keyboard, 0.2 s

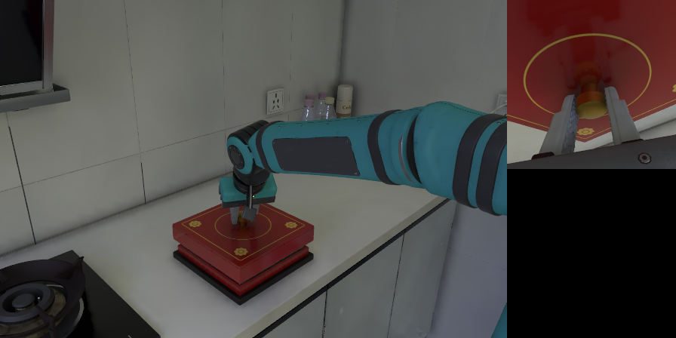R -21 476 846, -11 89 44, -97 0 -25, 29. Camera 587, 0 39 92, 100 0 0

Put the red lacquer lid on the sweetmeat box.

> f4 x29
